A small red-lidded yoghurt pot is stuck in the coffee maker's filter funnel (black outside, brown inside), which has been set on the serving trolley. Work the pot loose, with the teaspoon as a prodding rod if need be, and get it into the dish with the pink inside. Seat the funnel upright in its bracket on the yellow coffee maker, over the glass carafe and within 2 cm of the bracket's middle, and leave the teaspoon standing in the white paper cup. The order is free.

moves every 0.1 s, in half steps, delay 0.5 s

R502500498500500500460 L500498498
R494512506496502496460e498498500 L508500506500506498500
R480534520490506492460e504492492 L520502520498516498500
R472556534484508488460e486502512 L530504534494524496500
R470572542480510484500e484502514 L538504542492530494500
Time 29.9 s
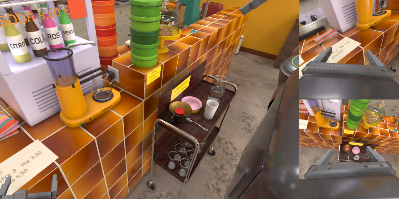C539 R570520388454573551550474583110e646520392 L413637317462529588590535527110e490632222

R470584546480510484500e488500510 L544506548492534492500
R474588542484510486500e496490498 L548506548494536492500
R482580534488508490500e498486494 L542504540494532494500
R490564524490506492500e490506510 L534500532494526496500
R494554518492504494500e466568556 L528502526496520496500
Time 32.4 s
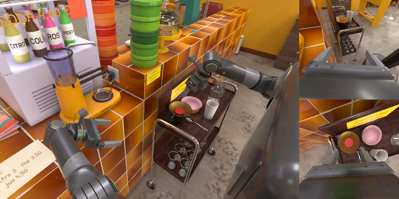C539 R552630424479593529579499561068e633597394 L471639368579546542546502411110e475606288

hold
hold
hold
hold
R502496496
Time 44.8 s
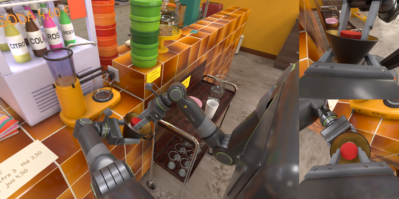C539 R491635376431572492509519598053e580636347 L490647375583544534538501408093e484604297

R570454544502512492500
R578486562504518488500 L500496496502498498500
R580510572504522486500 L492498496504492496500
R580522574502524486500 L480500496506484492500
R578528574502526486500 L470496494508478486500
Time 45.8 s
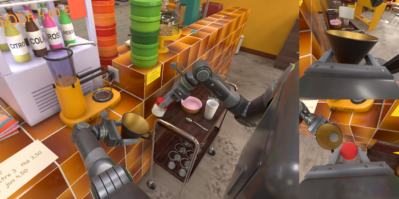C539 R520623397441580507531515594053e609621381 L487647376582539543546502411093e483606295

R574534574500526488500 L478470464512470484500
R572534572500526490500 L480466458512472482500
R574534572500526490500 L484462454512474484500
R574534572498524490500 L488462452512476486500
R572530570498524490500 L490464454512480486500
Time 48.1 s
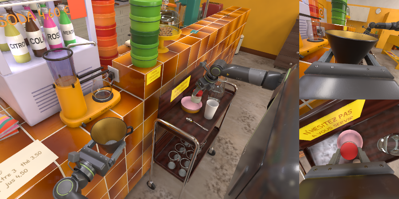C539 R576649455480593531584500554053e643590392 L471631354546496589589494454093e500634256

R490544514
R490540512
R492534508
R496528504
R498522500
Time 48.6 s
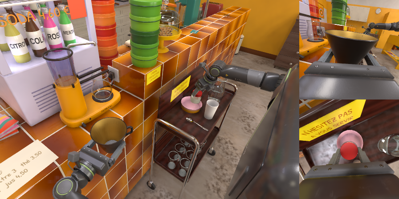C539 R575654456480593530584500554053e640594391 L470631354546496589589494454093e500634256

R498518500502502500522
R500510500
R500502498500500500500
hold
hold
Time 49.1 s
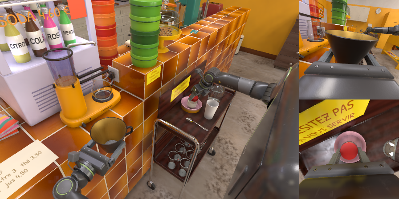C539 R573663459480593530584500554053e634602389 L470631354546496589589494454093e500634256

hold
hold
hold
R508470488
R512442474500498500460
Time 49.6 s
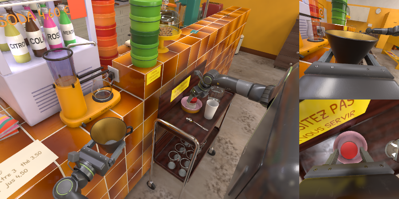C539 R572665460480593531584500554074e632604389 L470631354546496589589494454093e500634256

R504438448504494502460
R494450424508490506460
R488472406510484510500
R490496398512478514500
R506512398516476516468
R524516402516478516500
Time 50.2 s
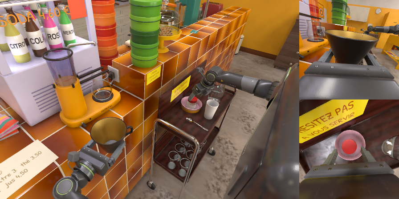C539 R574658456480593531583500555075e637599389 L470631354546496589589494454093e500634256

R540520410514480514500
R550524422512482512500
R550522438508486510500
R546520450506490508500
R536518462506492504500
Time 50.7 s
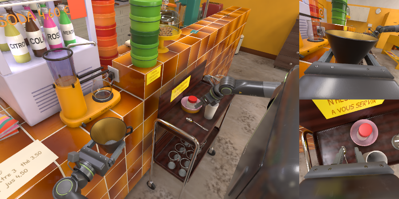C539 R574655428462584538571501570035e659590375 L470631354546496589589494454093e500634256

R528512474504494502500
R516506486
hold
hold
hold
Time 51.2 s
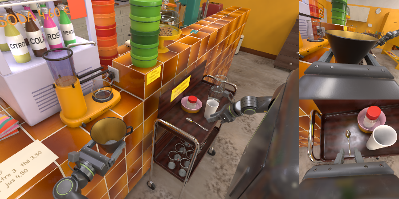C539 R586661413451578539562500578031e669584362 L470631354546496589589494454093e500634257

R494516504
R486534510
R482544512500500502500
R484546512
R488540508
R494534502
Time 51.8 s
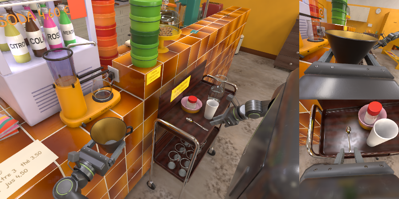C539 R589663411449577539561500579031e671585358 L470631354546496589589494454093e500634257

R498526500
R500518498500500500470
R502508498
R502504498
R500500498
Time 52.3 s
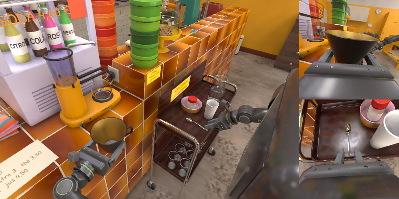C539 R585674414449576539561500579031e665599353 L470631354546496589589494454093e500634257

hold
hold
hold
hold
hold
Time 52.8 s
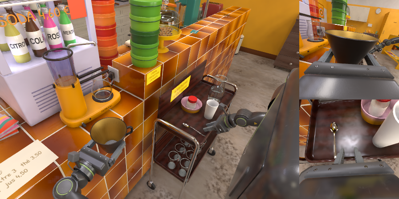C539 R585679414449577539561500579028e662603351 L470631354546496589589494454093e500634257

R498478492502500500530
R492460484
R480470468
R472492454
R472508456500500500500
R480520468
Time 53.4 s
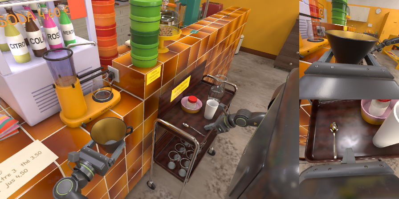C539 R584679414449577539561500579000e663602351 L470631354546496589589494454093e500634257

R490524482
R498524492500500500470
R500514498
R504508498
hold
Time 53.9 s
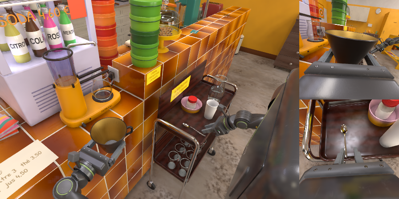C539 R579675406449576539561500579030e663605345 L470631354546496589589494454093e500634257

hold
R508506498
hold
hold
hold
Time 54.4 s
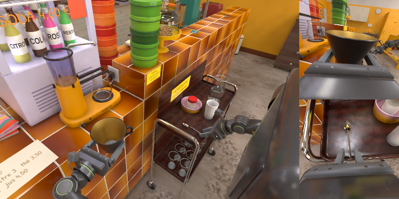C539 R577679404448576539561500579030e659610341 L470631354546496589589494454093e500634257

hold
R508496498498498496500
R508486498498498496530
R508484496
R504490494
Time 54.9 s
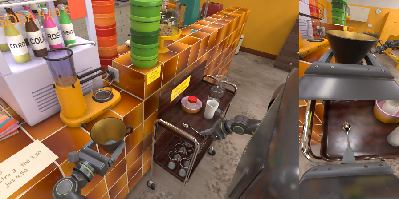C539 R577679404448576540561500579000e659610341 L470631354546496589589494454093e500634257

R502494496
hold
R500498498
hold
L502498498
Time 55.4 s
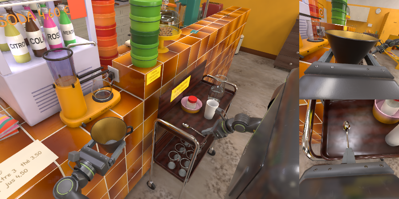C539 R578678404449577538560500580000e661608342 L471631355546496589589494454093e500634257

hold
hold
R498504498
R496510498500498500500
R496512498
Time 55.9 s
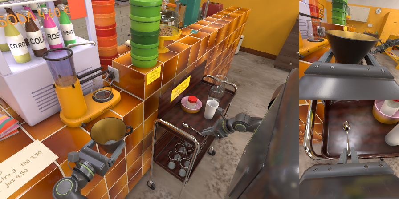C539 R578677403449577538560500580026e661607342 L470631354546496589589494454093e500634257

R498510498500498500470
R500510498
hold
R504508498
hold
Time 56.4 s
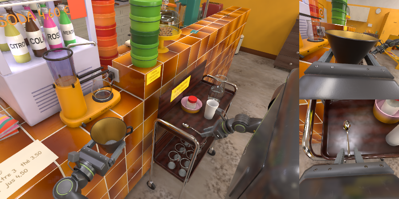C539 R578678403449577538559500580030e661608342 L470631354546496589589494454093e500634257

hold
hold
hold
hold
R500492502
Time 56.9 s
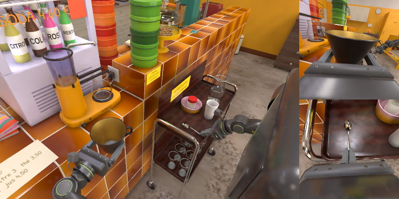C539 R577679403448577538559500581000e659610342 L470631354546496589589494454093e500634257

R494482504500500500530
R490484504
R494494500
R496496498
hold
hold
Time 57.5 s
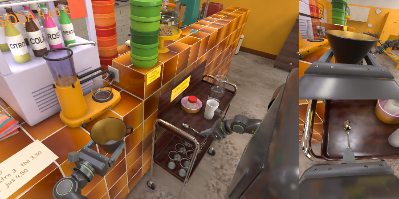C539 R576678404448577537559500581000e660609343 L471631354546496589589494454093e500634257

hold
hold
hold
R500508498
R500518498502500500470
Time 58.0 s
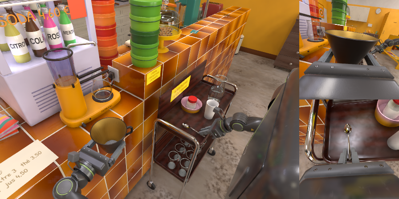C539 R575677404448577537559500581020e659609343 L470631354546496589589494454093e500634257

R500514498
R502506498
hold
hold
hold
hold
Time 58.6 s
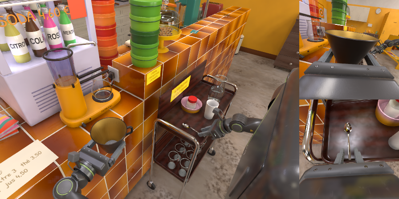C539 R575680404448576538559500581030e658611342 L470631354546496589589494454093e500634257

hold
hold
R500470498500500498500
R502440502500498498500
R506428518500490492500
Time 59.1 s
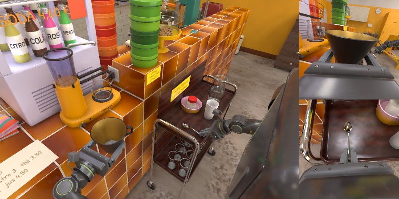C539 R575680404448576538559500581008e658611342 L470631354546496589589494454093e500634257

R508428534502480484500
R510438544502474480500
R510450548502472478500
R510454550504472478500
R510454546504472478500
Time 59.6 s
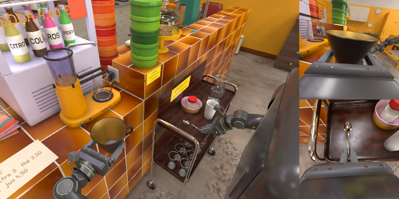C539 R576670406449578536556498583008e663603350 L471631354546496589589494454093e500634257

R510450544504470478500
R512450544504470476500
R510450542504472476500
R510450538504472478500
R512450536504472478500
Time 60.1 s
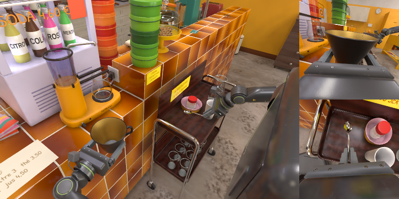C539 R578657418457586527534488593008e664585372 L470631354546496589589494454093e500634257

R512450534504472476500
R514452534504472476500
R516456532504472478500
R518460528504472478500
R518462526506472476500
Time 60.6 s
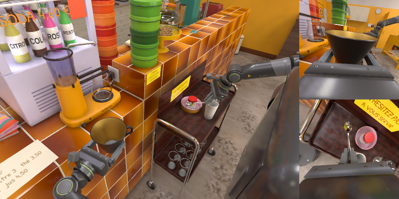C539 R581644431471594519503481598008e658564389 L470631354546496589589494454093e500634256

R520464524506472476500
R524468522504472476500
R526474518504472476500
R528480516506472476500
R530484516506472476500
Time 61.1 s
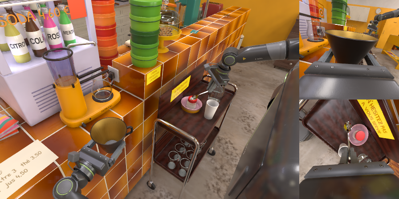C539 R585632440487598517472480594008e652553396 L470631354546496589589494454093e500634256

R532488512504472476500
R534494510504474476500
R536500506506476478500
R534506504504478480500
R530506502504480484500
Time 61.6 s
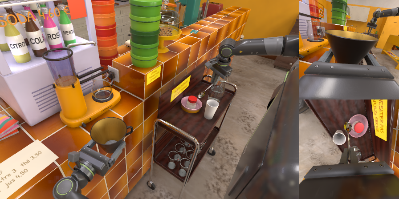C539 R591626447505598520444486581008e649553398 L470631354546496589589494454093e500634256

R524506500504486488500
R518504496502490490500
R510502496
hold
hold
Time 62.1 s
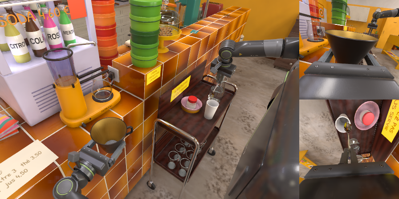C539 R600626450519594527424497565008e649555398 L470631354546496589589494454093e500634256

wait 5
R500518492504500498500
R496540488508500494500
R492554484512500492500
R488558484512500492500
R488558482512500492500
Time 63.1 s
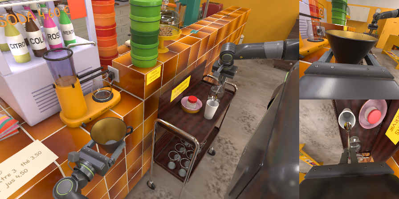C539 R603627450523593529420501560008e650556397 L470631354546496589589494454093e500634256

R490556484512500492500
R492548486508498494500
R494540488506500496500
R496532490
R496524492502500498522
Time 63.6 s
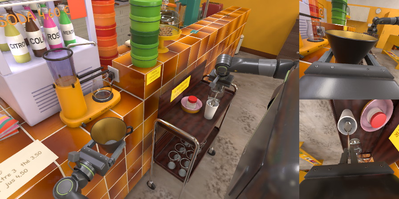C539 R601639448528589536420500560008e649579392 L471631354546496589589494454093e500634256

R498512496
hold
hold
hold
hold
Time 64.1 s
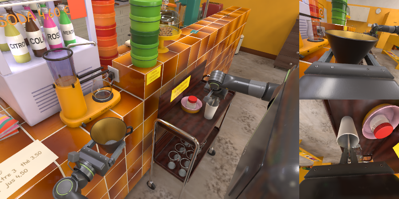C539 R599653444532585542420500561008e643602383 L470631354546496589589494454093e500634256

hold
hold
R492472484
R480446470498500502515
R468436458494502508500
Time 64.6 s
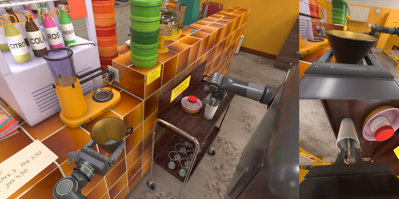C539 R598654444532585542420501560030e643602382 L470631354546496589589494454093e500634256

R458440448490504514500
R450458446484506522500
R448476448480508526500
R444486446478508528500
R440486446478508530500
R436484444476510530500
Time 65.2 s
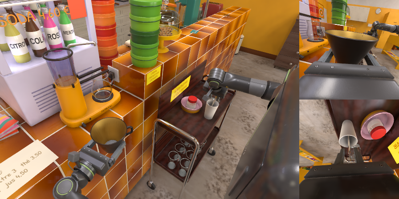C539 R594645439530586540421500561030e644597386 L471631354546496589589494454093e500634256

R434482444476508530500
R430482442478508530500
R428480442478510528500
R422480440478510530500
R422480440478508530500
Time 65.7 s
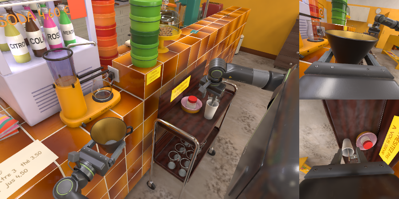C539 R579638425511597522426493567045e643590391 L470631354546496589589494454093e500634256

R422478438476508528500
R420476438476508528500
R416476436478508528500
R414476436478510528500
R414474434478510530500
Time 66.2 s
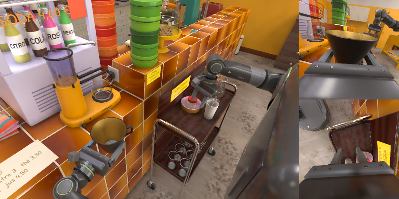C539 R560633409484599501435489575045e638593393 L470631354546496589589494454093e500634256

R414474434478510530500
R414472432478510528500
R414472434478510528500
R416472434478510526500
R422472436480508526500
